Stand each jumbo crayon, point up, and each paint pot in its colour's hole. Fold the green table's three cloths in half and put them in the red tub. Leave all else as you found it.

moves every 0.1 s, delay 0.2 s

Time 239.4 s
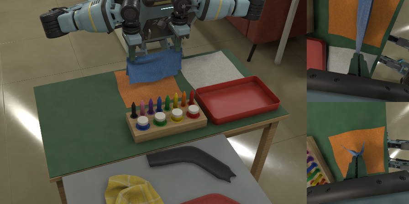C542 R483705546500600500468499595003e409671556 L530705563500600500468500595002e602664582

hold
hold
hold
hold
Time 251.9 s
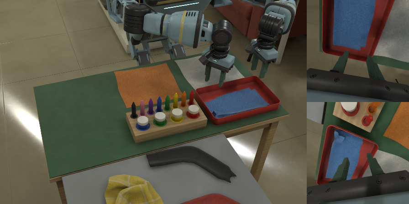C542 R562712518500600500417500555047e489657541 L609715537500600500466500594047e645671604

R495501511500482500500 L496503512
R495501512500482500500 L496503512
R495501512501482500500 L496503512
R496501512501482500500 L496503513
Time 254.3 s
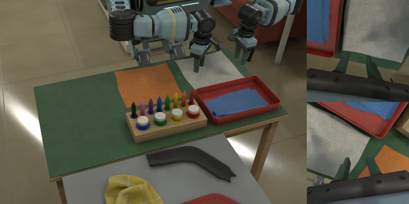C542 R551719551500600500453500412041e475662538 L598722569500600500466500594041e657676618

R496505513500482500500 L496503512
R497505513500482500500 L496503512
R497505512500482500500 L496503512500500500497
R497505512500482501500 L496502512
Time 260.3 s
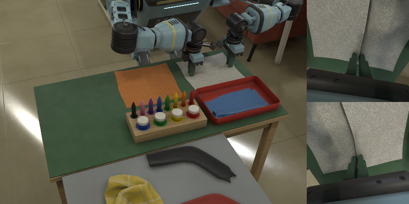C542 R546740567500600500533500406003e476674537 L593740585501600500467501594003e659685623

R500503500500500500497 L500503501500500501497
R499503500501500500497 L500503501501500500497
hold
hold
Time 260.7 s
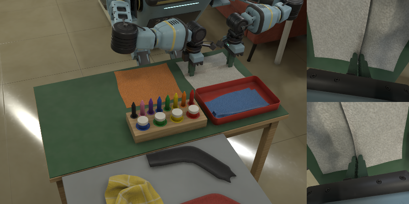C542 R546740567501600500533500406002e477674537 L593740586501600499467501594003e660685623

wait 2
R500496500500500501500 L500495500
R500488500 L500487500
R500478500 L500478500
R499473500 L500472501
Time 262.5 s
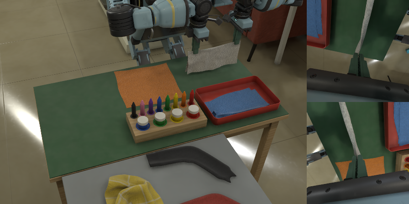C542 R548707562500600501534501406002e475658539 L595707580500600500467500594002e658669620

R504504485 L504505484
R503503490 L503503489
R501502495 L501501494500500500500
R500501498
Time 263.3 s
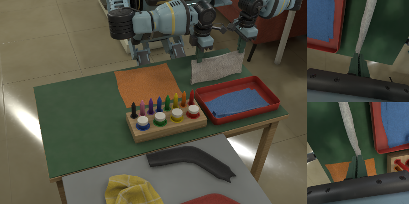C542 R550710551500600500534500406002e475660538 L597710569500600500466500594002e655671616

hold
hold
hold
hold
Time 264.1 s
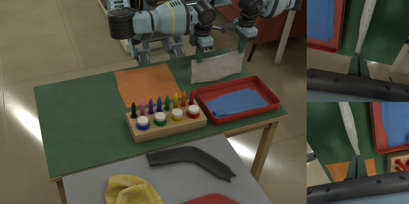C542 R550710551500600500534500406002e475660538 L597710569500600500466500594002e655671616

hold
R502501495 L502501495
R504501489 L504502489
R506502484 L506502483e497497496
R507503481 L507502480e496499494
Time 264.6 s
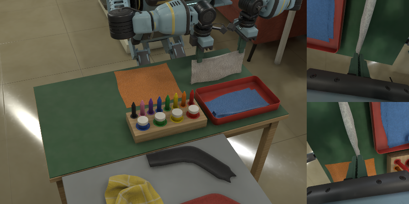C542 R551710550500600500534500406002e475660538 L598710568500600500466500594002e655671616

R508503480 L507503479e495500493
R508503479 L508504480
R508502479 L508502480
R507505480 L507504480
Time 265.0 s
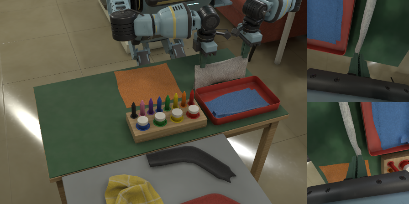C542 R554711542500600501534501406002e477662538 L600712560500600501466499594002e653671613

R508505480 L507505479
R508506480 L507507480
R507506481 L508507481
R507507481 L507507481
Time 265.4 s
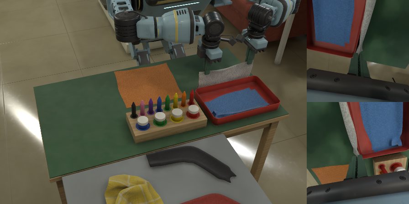C542 R557713533500600500534500406002e481663538 L604713551500600500466500594002e651672610

R507508481 L507508481
R507509481 L507509480
R508508481 L507508480
R508508480 L507508481
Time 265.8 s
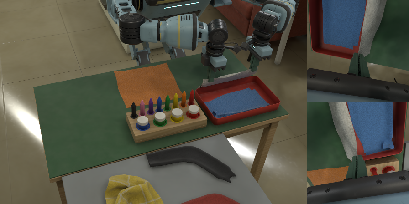C542 R560716525500600500534500406002e485666538 L607716543500600500466500594002e648674606

R507508481 L507508481
R507509481 L507509481
R507510482 L507511482
R506512483 L506513483e491502492
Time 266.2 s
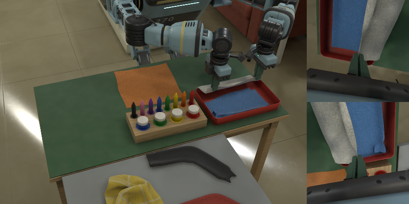C542 R563720516500600501534500406002e490668539 L610720534500600500466499594002e643675602

R506515485 L506514485
R505516486 L505515486
R505516486 L505516486
R505516487 L505517486
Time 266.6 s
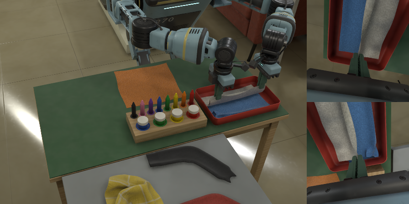C542 R566725509500600501534501406002e496672541 L613725527500600500466500594002e639677598

R505514488 L505515488
R504511489 L504512490
R503509492 L502508492
R502507495 L502506494
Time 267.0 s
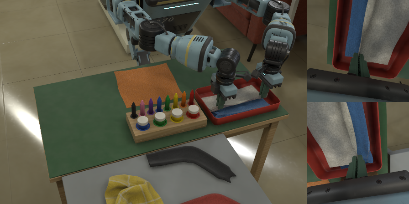C542 R568732503500600501533500406002e503676543 L615732521500600500466500594002e634680595

R501503497 L501503497
hold
hold
hold
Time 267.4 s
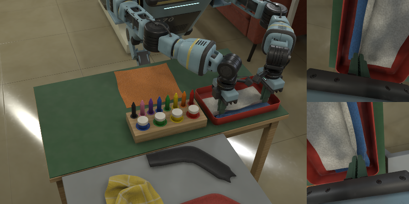C542 R569735501500600500534500406002e506678545 L616735518500600500466500594002e632681593

hold
R500500500500500501524 L500500500500500500524
hold
R501500500500500500500
R500500500
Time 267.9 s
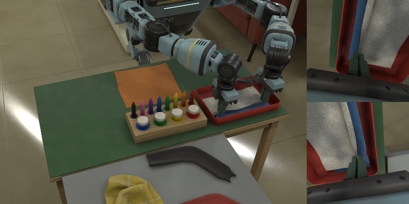C542 R569735500500600500533500406009e507677545 L616735518500600500466500594011e632681593

hold
hold
hold
R500492500 L500493500
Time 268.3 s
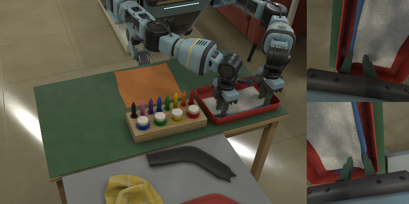C542 R569735500500600500533500406026e507677545 L616735518500600500466500594026e632681593

R500484500500500500503 L500484500500500500503
R500476501 L500476501
R499473503500500500504 L499473503500500500504
R497472507 L497472508e506484503
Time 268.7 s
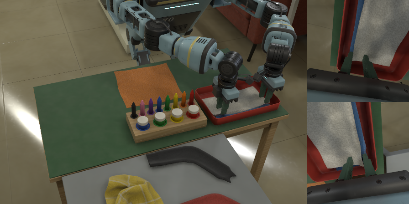C542 R569731500500600500533500406028e507676545 L616732518500600500466500594029e632680593

R495475513500500499503 L495474513e510485507
R493478518 L494478518e514490511
R492481520 L492481521500500500505e515492512
R492485519 L493485519
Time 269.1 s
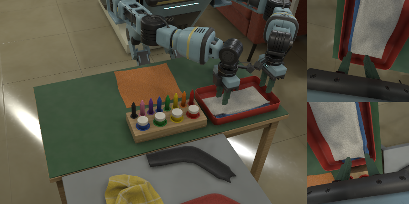C542 R568720504500600500534500406035e502669544 L615720521500600500466500594033e635674595

R493488517501500501503 L494488517
R495491513 L495491513
R497494509e493493499 L497493509e504498503
R498497505 Le502498502
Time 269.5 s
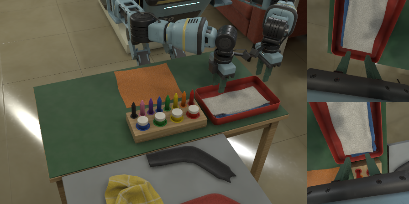C542 R565713512500600500534500406038e494665541 L612713530501600500466501594038e641671600

L500499502
hold
L500501500
hold
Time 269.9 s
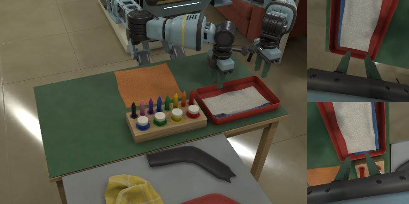C542 R564711515500600500534500406038e492663541 L611711532500600500466500594038e642670601

hold
R492500508 L492500508
R483500518500501499500 L482500517
R475500526 L474499525500501500500
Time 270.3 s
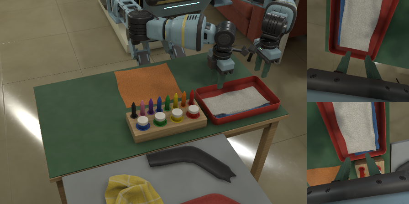C542 R564711515500600500534500406038e492663541 L610711533500600500466500594038e642670601

R470501530500501500500 L469500529
R466502530 L466502529501501501500e503500503
R464503528501501500500 L463503525501501501500
R460505523501501500500 L459504521501501500500
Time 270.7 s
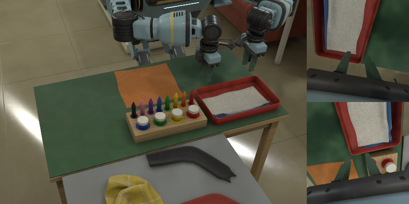C542 R552711526501600499532499405038e478663538 L599712544500600500467501595038e644671603

R458507518 L458506516501501500500
R456508513501501500500 L457507511
R456509509 L456508507500501501500
R455509507501501501500e456504509 L455509506e474499481
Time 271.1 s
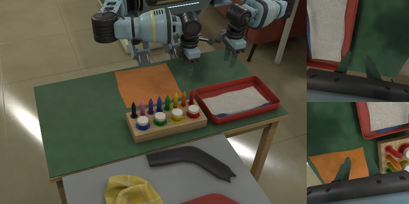C542 R535713536501600500531499405038e460664538 L581714552500600500469500595038e641672600

R455510506e457504512 L455509505500501500500e472500481
R456509506500501500500e457506515 L456508504500501500500e469503481
R455510505500501500500e456508518 L456509504e469503483
R455510505e458507521 L455508505500501500500
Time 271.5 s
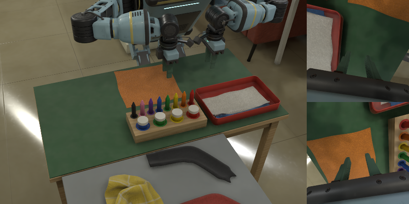C542 R515718539501600500530500405038e441666541 L562718555500600500470500595038e630672592

R456509506 L456508505
R456509506500501501500 L456509505500501501500
R456509506 L457509505
R461508505501501500500 L462507504500501500500
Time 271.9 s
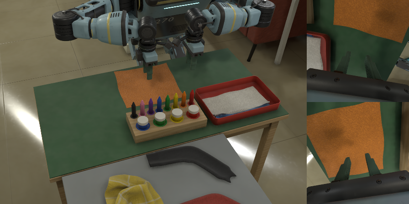C542 R496722542501600500529499404038e421670551 L542721557500600500471500596038e615673585

R467507504 L467506504
R476506503 L476505503
R483504502 L483504502
R491502501 L492502500
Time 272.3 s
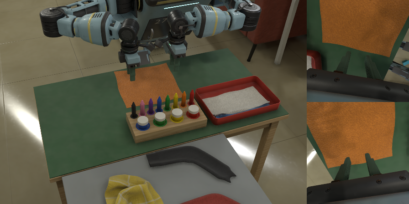C542 R480725544501600500528500404038e406674564 L526724558500600500472500596038e600675581

hold
L500500500
hold
hold
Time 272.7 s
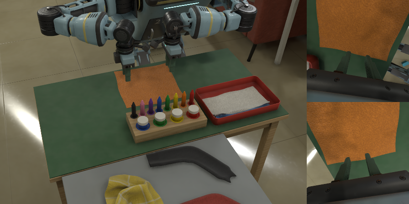C542 R476726544501600500528500404038e403675568 L523725559500600500472500596038e596676580

R500505500 L500506500
R499512500 L500513500500501500500
R498518500500501501500 L500519499e500507500
R498520500 L501522499e500508500
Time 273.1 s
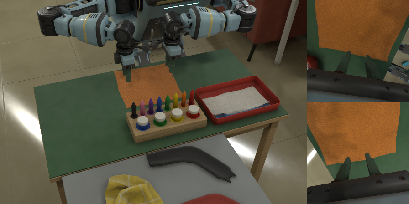C542 R476728544501600500528500404038e403675568 L523727559500600500472500596038e596676580

R498519500 L501522499
R498516500 L500518500
R498512500 L500514500
R499509500 L500510500500501500500
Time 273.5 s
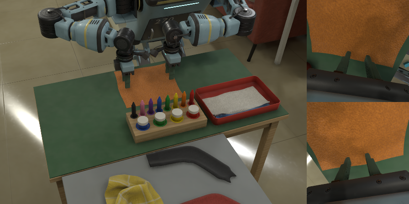C542 R475736544500600501527501404038e403677568 L523736558500600500473500596038e597680580

hold
R500501500 L500501500
hold
hold
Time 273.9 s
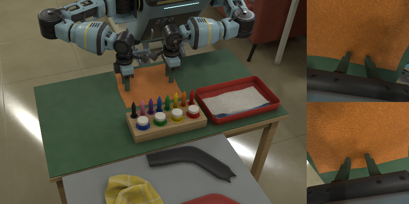C542 R475739544500600500527500404038e402678568 L523740558500600500474500597038e596683581

R500501500 L500501500
R500502500 L500502500
R500503500 L500503500
R500503500 L500502500
R500502500 L500502500
R500503500 L500503500
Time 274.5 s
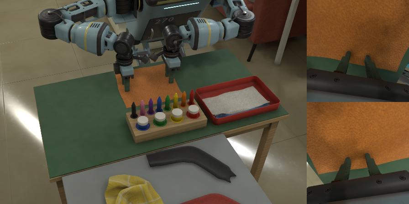C542 R475740544500600500527500404038e402678568 L523740558500600500474500597038e596683581

L500504500
hold
R500502500500500500495 L500503500500500500496
R500503500
L500503500501500500497
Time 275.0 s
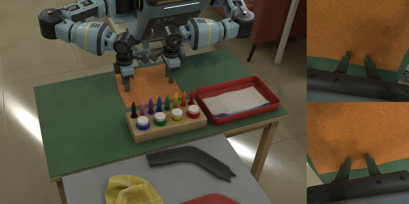C542 R475740544500600500527500404038e402678568 L523741558500600500474500597037e596684581

hold
R500502500500501500495 L500503500500500500497
hold
R500503500500500500500
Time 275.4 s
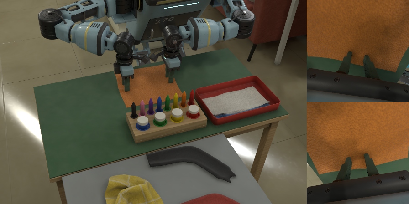C542 R475740544500600500527500404029e402678568 L523741558500600500474500597029e596684581

hold
R500502500500500500494 L500503500501500500495
hold
R500503499
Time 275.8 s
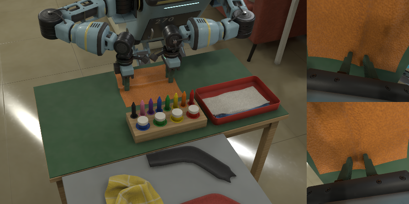C542 R475740544500600500526500404024e402678568 L523741558500600500474500597024e596684581

hold
R500503499500500500495 L500503500500500501495
hold
R500502500
hold
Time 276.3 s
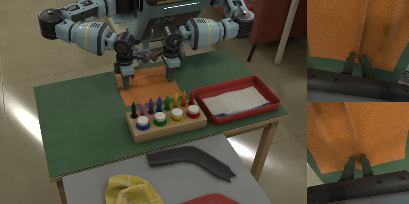C542 R475740544500600500526500404019e402678568 L523741558500600500474500597019e596684581

R500503500500500500495 L500503501501500500495
hold
hold
hold
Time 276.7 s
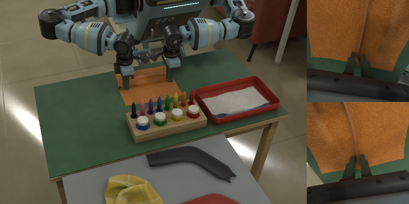C542 R475740544500600500526500404014e402678568 L523741558499600500474500596015e597684581

R500503499500500500496 L500503500500500500495
hold
R500502500500500500497
hold
R500503500500500500497 L500504500501500500497
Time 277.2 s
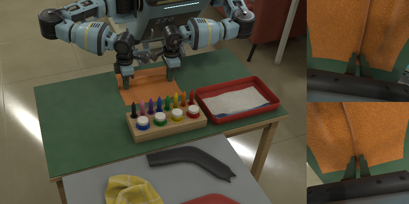C542 R475740544500600500526500404006e403678568 L523741558500600500474500597010e597684581

L500503500
R500500500500500500505 L500500500500500500500
hold
hold
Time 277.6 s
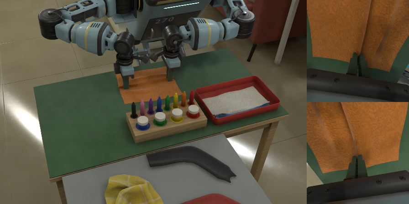C542 R475740544500600500526500404002e403678568 L523741558500600500474500596005e596684581

hold
hold
R500501500500500500497 L500501499500500500497
hold
hold
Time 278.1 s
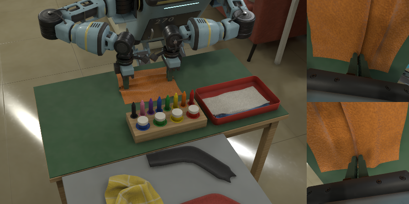C542 R475740544500600499526500404004e402678568 L523741558500600500474500596005e597684581

hold
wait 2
R500493499 L500493500
R500485499 L500485500
R500478500 L500478500
